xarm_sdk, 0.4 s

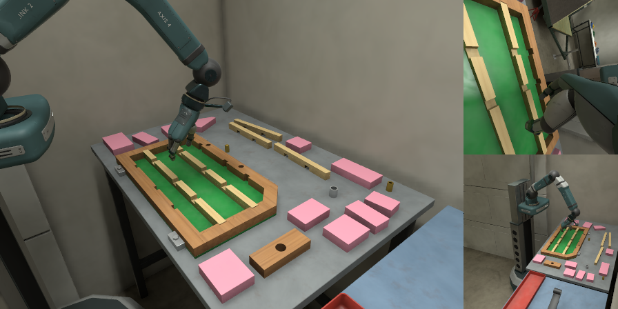R 466 -18 102, -3 43 -90, -83 -51 -22, 36, tips 15 13 125, 15 83 125, 6 44 74. Base. Camera 297 -835 524, 33 82 -48, 92 -39 -5
arm.set_servo_cartesian([465.8, -18.0, 102.0, -166.5, 22.0, -53.6])
arm.set_gripper_position(314)
arm.move_thumb(14.9, 12.5, 124.5)
arm.move_index(14.9, 82.5, 125.2)
arm.move_middle(6.3, 43.5, 74.4)
base.move(0.0, 0.0, 0.0)

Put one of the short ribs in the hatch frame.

arm.set_servo_cartesian([539.8, 22.8, 109.4, -147.1, 16.6, -15.4])
arm.set_gripper_position(159)
arm.move_thumb(15.9, 27.4, 122.5)
arm.move_index(15.9, 64.8, 123.2)
arm.move_middle(6.3, 43.5, 72.4)
